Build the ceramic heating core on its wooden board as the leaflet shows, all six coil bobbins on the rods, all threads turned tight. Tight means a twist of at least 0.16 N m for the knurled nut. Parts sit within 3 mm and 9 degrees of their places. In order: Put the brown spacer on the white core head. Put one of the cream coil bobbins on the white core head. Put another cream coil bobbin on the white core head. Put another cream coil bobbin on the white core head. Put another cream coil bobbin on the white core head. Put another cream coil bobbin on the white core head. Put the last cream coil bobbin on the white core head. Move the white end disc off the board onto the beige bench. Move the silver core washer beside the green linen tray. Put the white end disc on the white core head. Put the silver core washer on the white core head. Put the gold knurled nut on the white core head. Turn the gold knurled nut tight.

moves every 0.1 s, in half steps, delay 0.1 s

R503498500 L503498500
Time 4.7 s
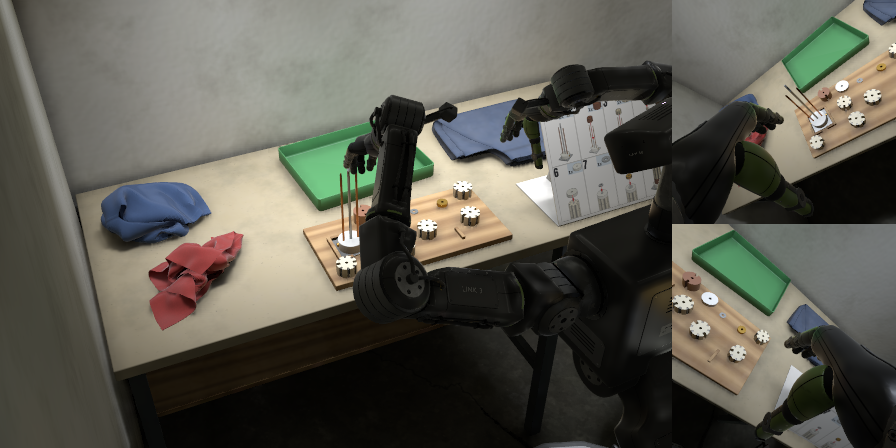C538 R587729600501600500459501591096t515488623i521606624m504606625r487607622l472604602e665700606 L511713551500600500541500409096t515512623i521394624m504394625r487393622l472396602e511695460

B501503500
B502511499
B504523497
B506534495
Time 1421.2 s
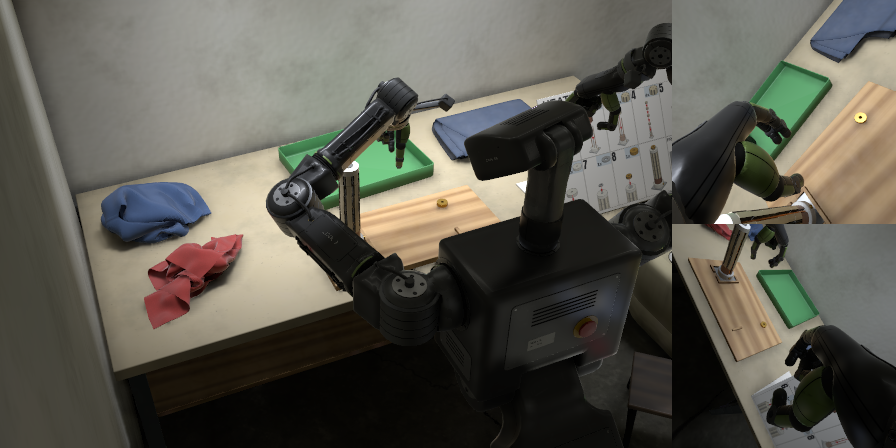C538 R617712592500600500417500556019t517523607i517570608m507543574r490540566l478539559e688714558 L526742615500600499509500400043t515481624i524423625m506423625r490459565l479461559e475721544

L563572543503484500500t500492499i500505499m500505499r499500500l500500499
L561574542503484500500t500501500i500501500m500501500r500500501l501500500
Re504494495 L559574541500484500500t500501500e570524529
L555576540500484500500m500498501l500500501e573518526
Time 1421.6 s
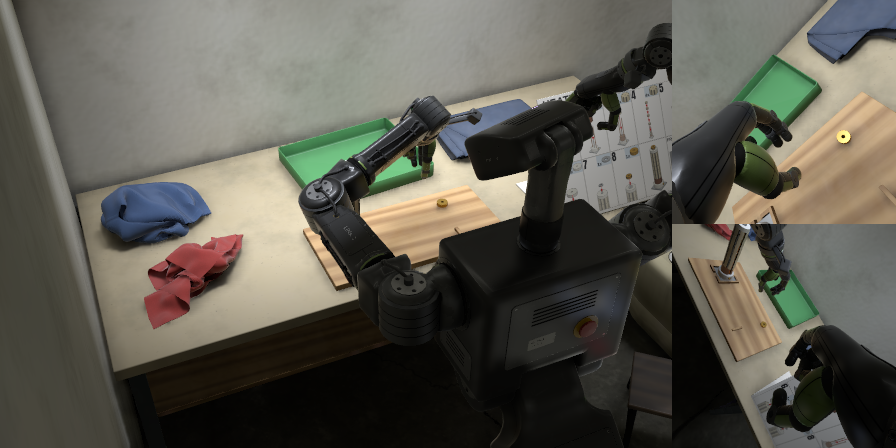C538 R617712592500600500417500556019t517523607i517570608m507543574r490540566l478539559e688714558 L538756624500600500520500402033t515476624i524428625m506428624r490459565l479461559e486726550

Re502498497 L552576538503486500500i500499500e571506522
L540566530503488500500e560496517
L525544521503490500500e543492509
L509532509
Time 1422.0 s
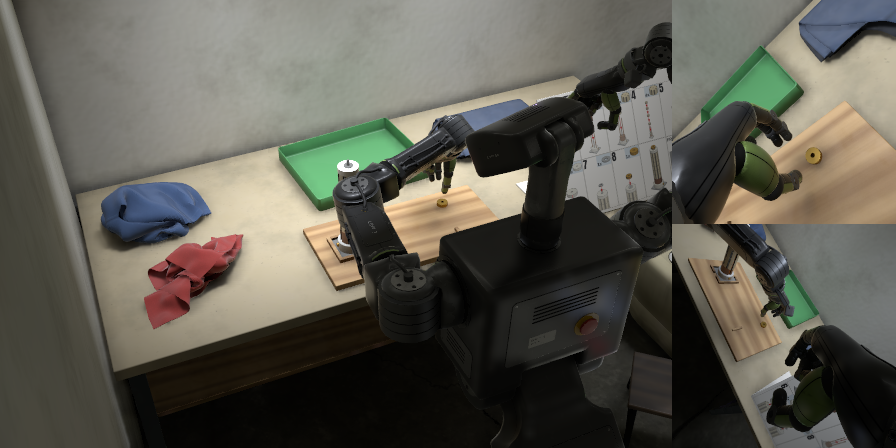C538 R617712592500600500417500556019t517523607i517570608m507543574r490540566l478539559e688713557 L550774632500600500531500405039t515480624i524426625m506426625r490459566l478461560e503727555

L502510501
hold
L500496497
hold
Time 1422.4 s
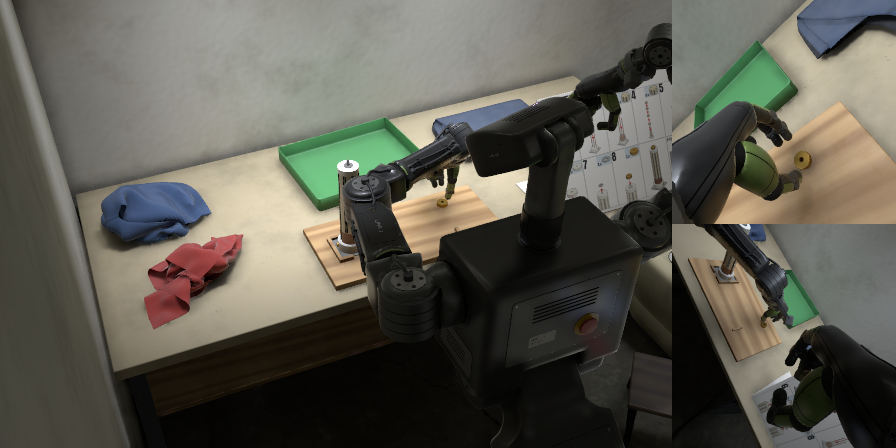C538 R617712592500600500417500556019t517523607i517570608m507543574r490540566l478539559e688713557 L551777633500600500532500405039t515480624i524426625m506426625r490459566l478461560e504728555

hold
hold
L498496499
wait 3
L498514496
L498532496
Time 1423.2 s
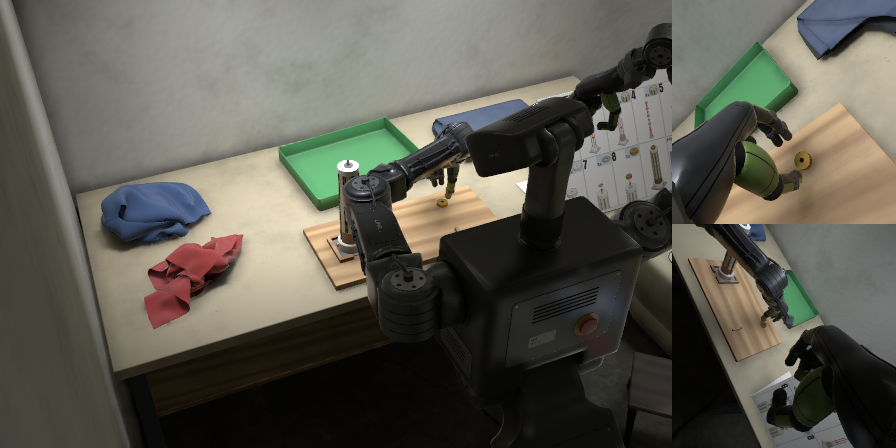C538 R617712592500600500417500556019t517523607i517570608m507543574r490540566l478539559e688713557 L551777634500600500532500405039t515480624i524426625m506426625r490459566l478461560e504728555

L498540496
L501538496
L501528496
L500518497
